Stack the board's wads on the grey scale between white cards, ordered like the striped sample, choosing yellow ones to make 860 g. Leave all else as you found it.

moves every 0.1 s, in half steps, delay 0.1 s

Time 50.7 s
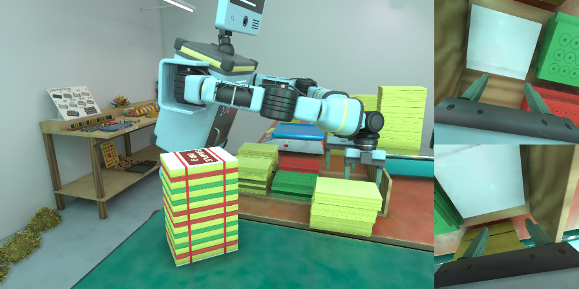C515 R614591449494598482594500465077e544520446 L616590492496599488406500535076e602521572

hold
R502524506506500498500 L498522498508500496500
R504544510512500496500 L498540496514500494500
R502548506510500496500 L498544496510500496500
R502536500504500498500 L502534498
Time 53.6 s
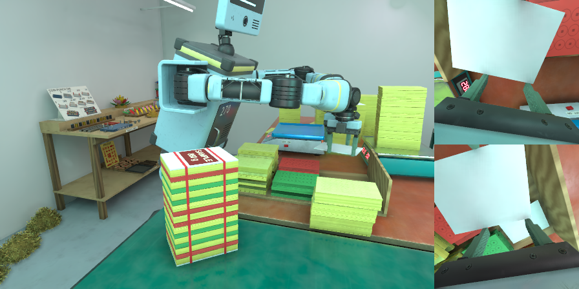C515 R618575500497600496577499436076e553513464 L630575537504600504423500564076e609507608

R507478556 L505478538
L498490508498504502500
hold
hold
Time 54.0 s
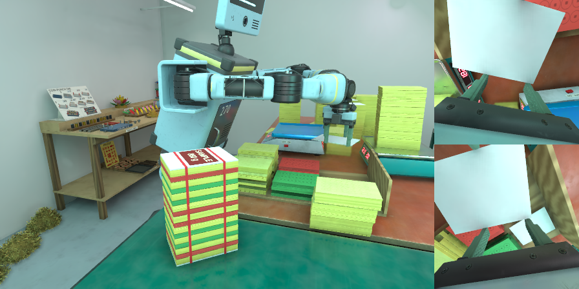C515 R619570511497600496574500433076e555511472 L632570547503600504426500567076e608505618

R504498510
hold
R502498510502502498500
hold
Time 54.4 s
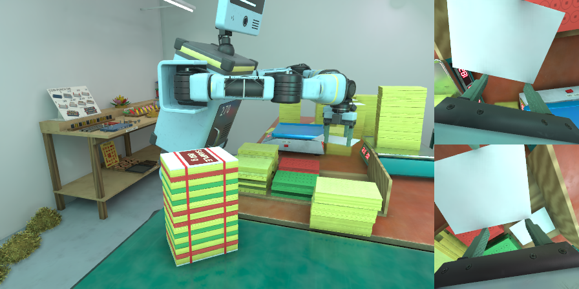C515 R619570511497600496574500433076e555511472 L632570547504600504426500567076e608505618

R504498508 B499502503
B497507510
B495513519
B493519528
